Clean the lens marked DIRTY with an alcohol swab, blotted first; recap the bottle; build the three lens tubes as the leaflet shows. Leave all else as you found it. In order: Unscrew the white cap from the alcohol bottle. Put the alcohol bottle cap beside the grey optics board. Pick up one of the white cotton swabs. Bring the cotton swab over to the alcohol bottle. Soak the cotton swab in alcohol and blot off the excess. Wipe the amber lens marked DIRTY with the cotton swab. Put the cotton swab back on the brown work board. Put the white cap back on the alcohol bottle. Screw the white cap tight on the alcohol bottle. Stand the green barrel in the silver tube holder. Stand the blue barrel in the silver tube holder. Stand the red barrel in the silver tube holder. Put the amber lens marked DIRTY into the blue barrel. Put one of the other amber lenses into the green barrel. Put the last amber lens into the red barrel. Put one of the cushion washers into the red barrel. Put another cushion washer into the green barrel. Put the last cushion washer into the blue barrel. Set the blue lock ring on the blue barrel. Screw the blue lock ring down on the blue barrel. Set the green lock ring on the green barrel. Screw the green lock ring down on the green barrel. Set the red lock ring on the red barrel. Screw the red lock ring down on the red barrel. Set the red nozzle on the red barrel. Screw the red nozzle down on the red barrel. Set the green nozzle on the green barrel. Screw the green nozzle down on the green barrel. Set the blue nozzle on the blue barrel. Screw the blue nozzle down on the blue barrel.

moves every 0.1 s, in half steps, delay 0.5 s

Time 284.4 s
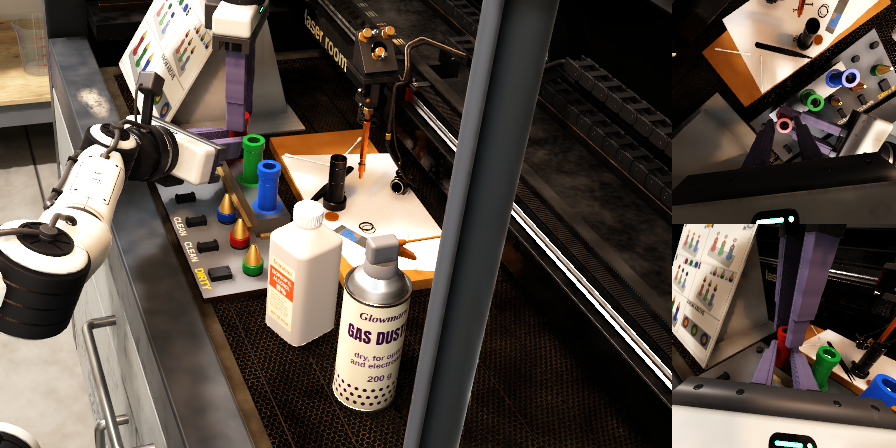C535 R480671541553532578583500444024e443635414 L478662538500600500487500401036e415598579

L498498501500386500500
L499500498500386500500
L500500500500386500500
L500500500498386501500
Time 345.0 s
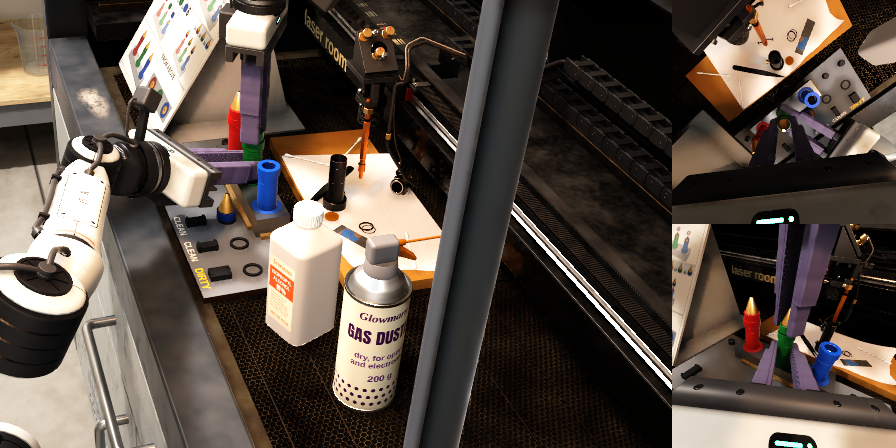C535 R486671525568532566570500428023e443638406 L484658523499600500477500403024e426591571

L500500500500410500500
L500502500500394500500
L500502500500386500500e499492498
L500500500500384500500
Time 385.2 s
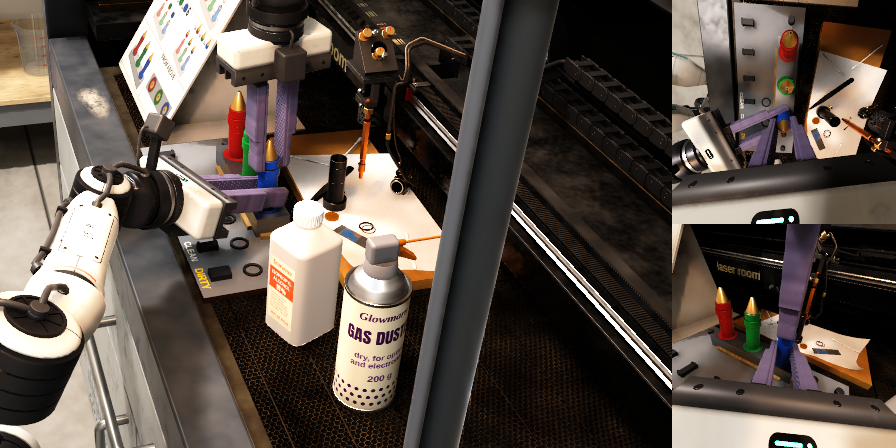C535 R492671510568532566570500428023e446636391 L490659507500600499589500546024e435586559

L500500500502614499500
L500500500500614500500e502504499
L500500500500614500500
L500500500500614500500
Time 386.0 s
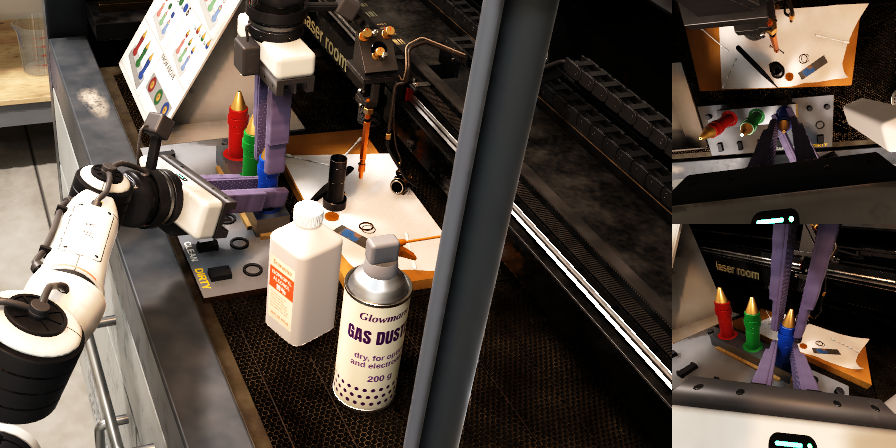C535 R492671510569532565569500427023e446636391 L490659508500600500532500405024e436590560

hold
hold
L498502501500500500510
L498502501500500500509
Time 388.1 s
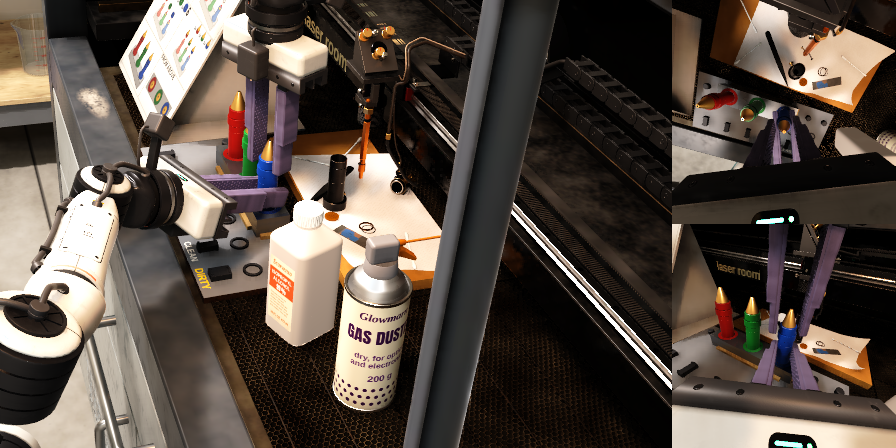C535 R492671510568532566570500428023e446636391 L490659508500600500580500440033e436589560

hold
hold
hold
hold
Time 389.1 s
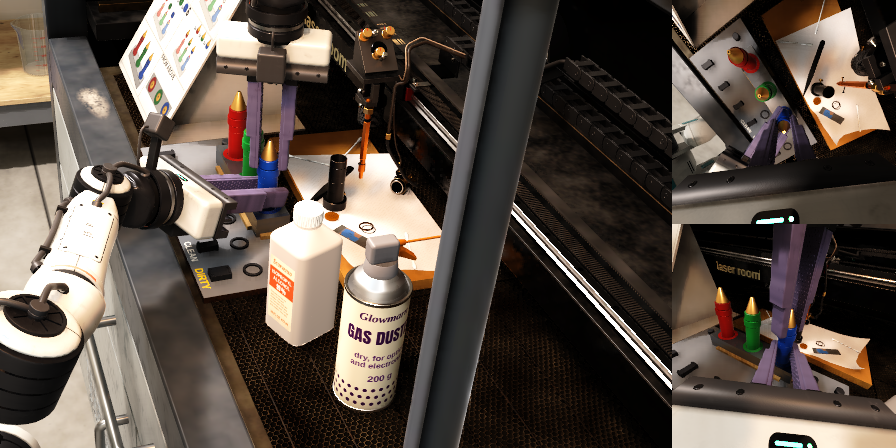C535 R492671510568532566569500428023e446636391 L490659508500600500600500496024e436587560

L500500500500602500500
L500500500500602500500
L500500500500600500500
L500500500500602500500e499506503
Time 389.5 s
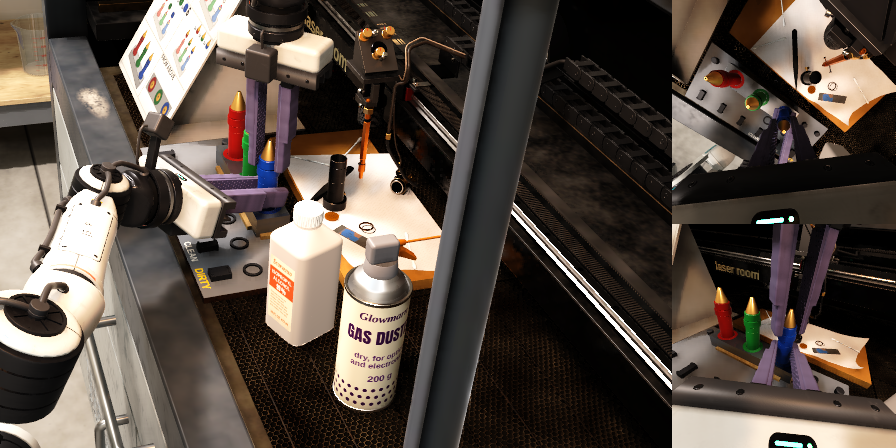C535 R492671510569533565569500428023e446636392 L490659508500600500588500452024e436589560

L500500500499600498500
L500500500499586498500
L500500500502570499500
L500502500502542499500
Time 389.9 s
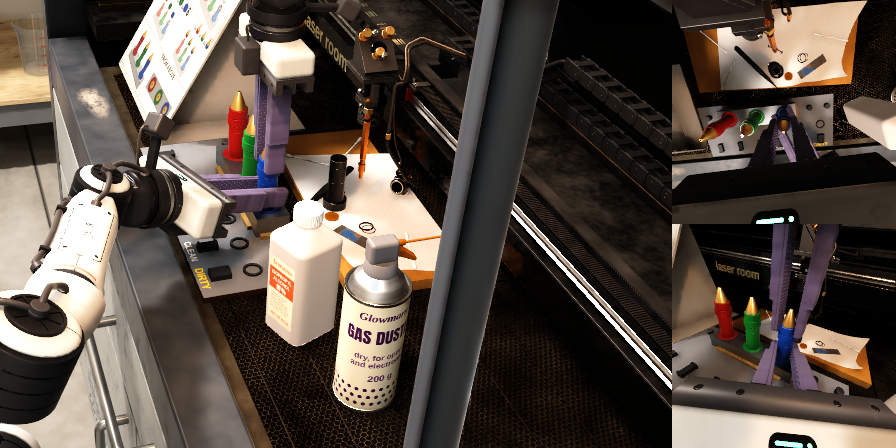C535 R492671509569533565569500427023e446636391 L490659507500600500532500405024e436590560

hold
hold
hold
hold
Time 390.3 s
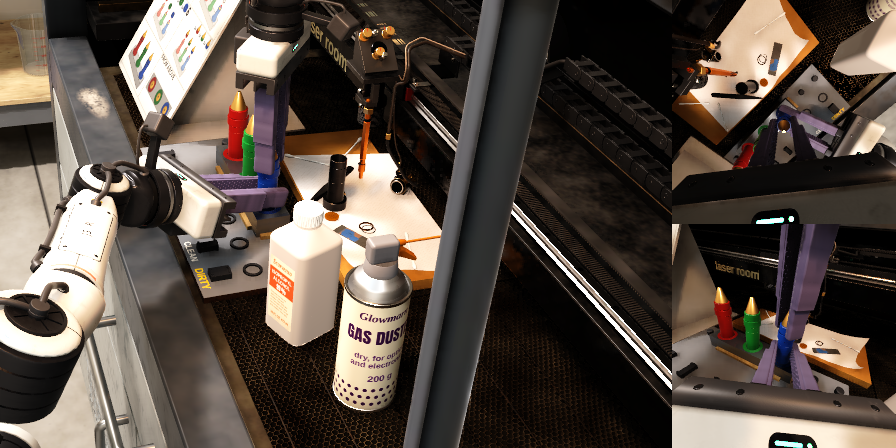C535 R492671510569533565569500427023e446636392 L490659508500600499465499406024e436592561

R500500500500498500519 L500500500500500500510
L500500500500500500509
hold
hold
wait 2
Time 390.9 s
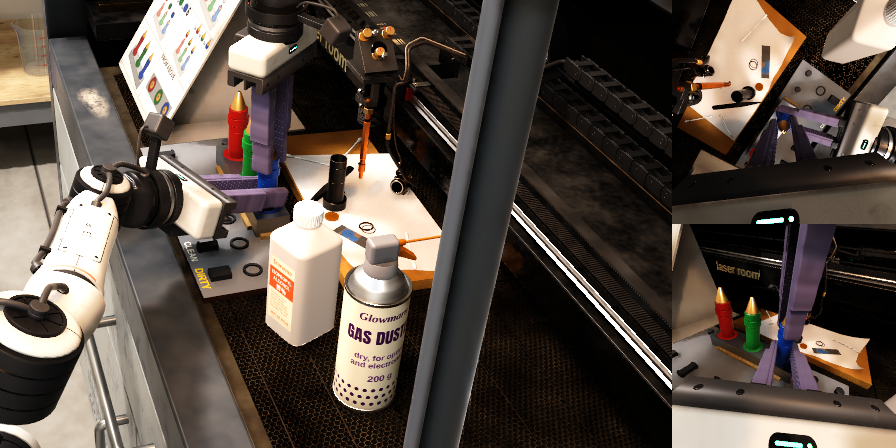C535 R492671510568532566569500428023e446636391 L490659507500600500455500411024e436592561

hold
hold
hold
hold
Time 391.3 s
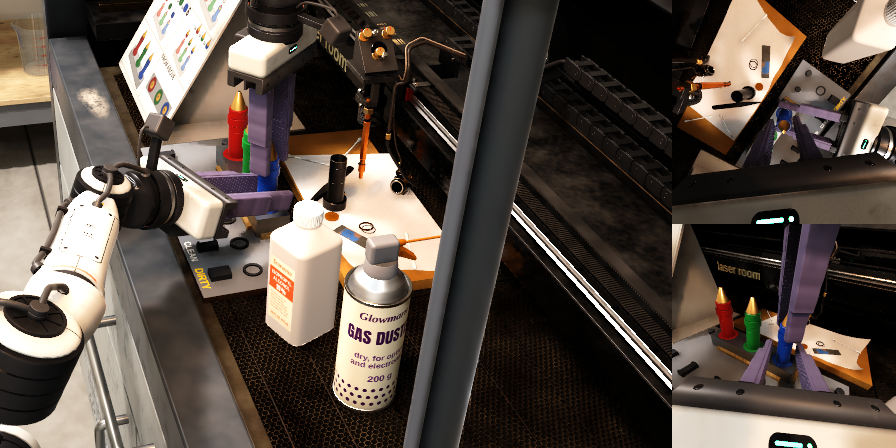C535 R492671510568532566570500428042e446636391 L490659508500600500455500411033e436592561

R492496493 L500486500
R483492484 L500470500e498482496
R473486471 L500448500e497472495
R462482459500500500513 L496434500500500500507
R458476441 L474436502
R458472423500500500535 L448444503501500502536
R461472416 L421452503
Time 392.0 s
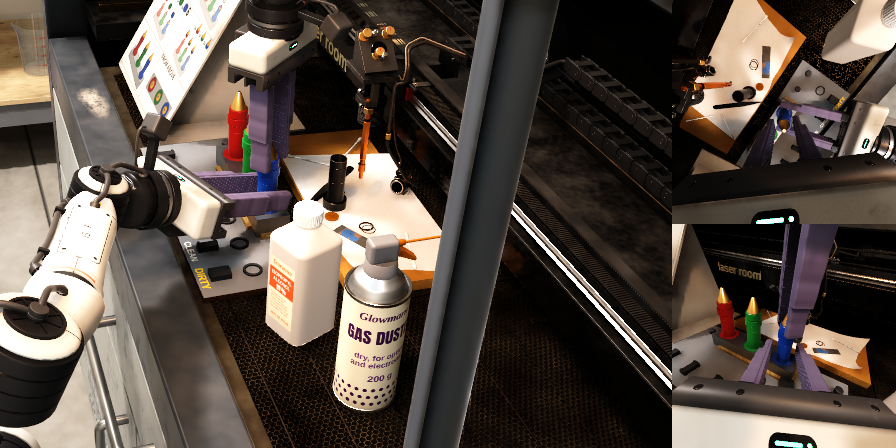C535 R491670508568532566570500429042e446636390 L490657508500600500455500411033e436592561

R469474419500500500537 L403458503500500500540
R479482439 L407468505500500500520e453488536
R488490461 L422476505499500503503e461488526
R495494480 L445486502
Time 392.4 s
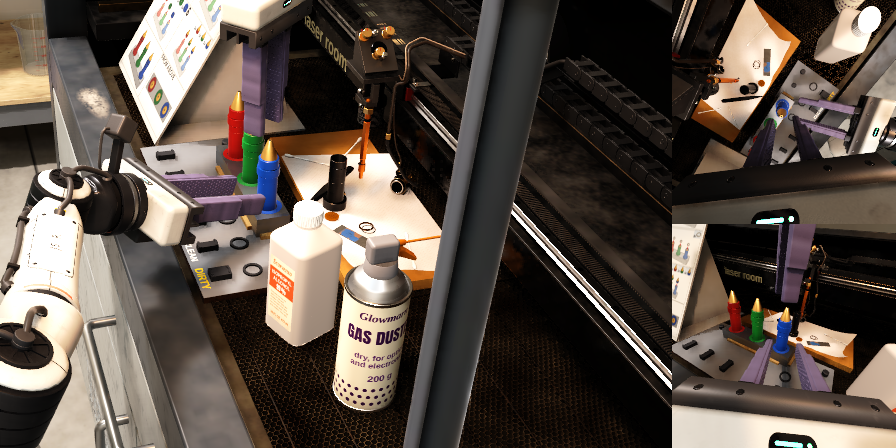C535 R483665498568532566570500429042e446635381 L486644508501600500455500411033e434586561

R497496490 L465492501
R500498496 L480496501
L489498501
hold
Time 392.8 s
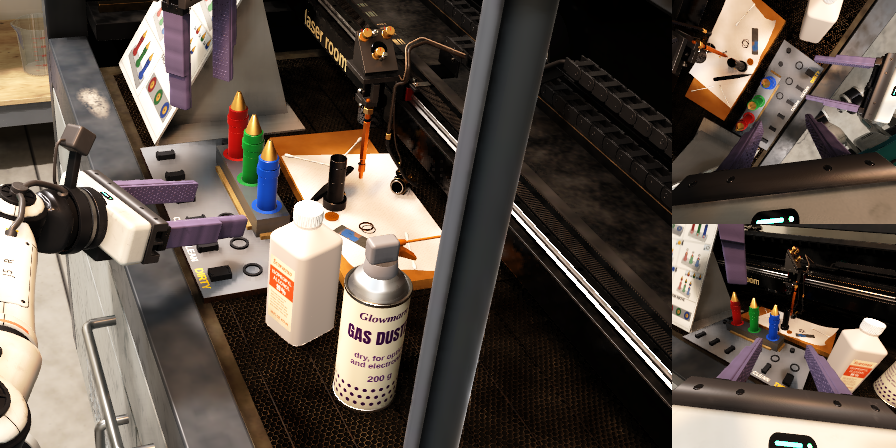C535 R476661483567532566570500429079e443632365 L467636509502600500455501411080e425583569

hold
hold
hold
hold
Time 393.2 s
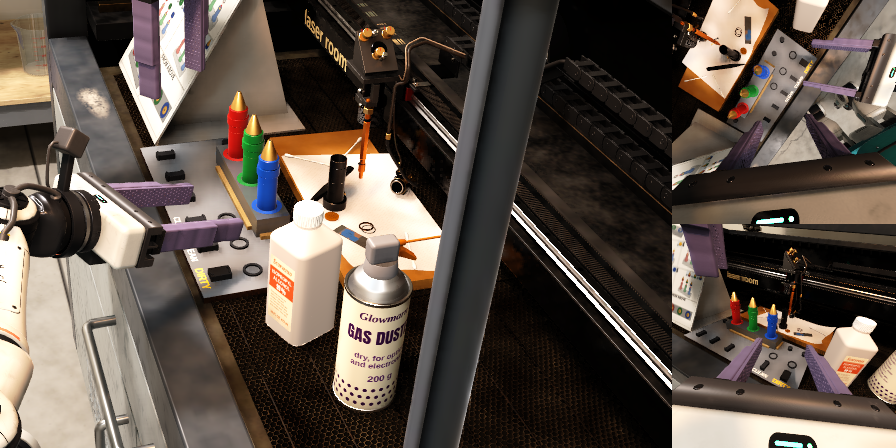C535 R476660480568532566570500429079e442631362 L460634509500600500455500411080e421583572

hold
hold
hold
hold
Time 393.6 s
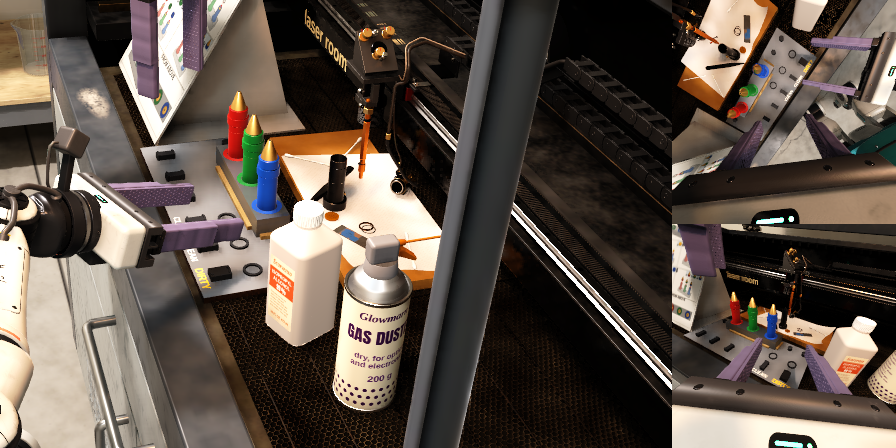C535 R476660480568532566570500429079e442631362 L460634509500600500455500411080e421583572

hold
hold
hold
hold
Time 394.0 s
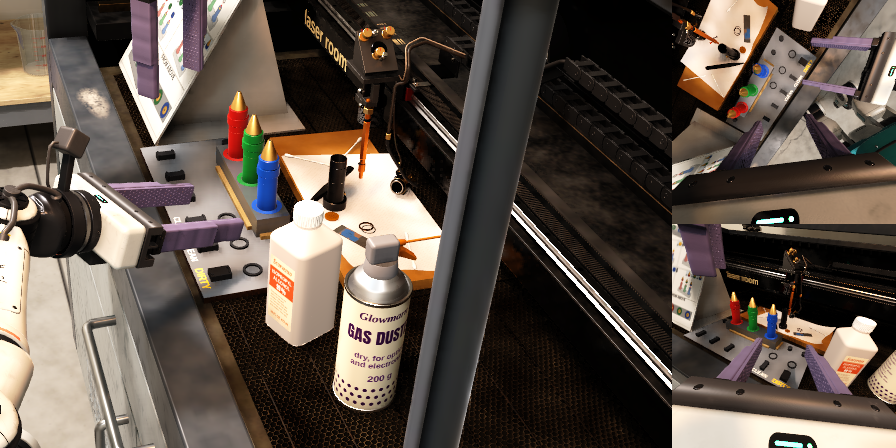C535 R476660480568532566570500429079e442631362 L460634509500600500455500411080e421583572

done
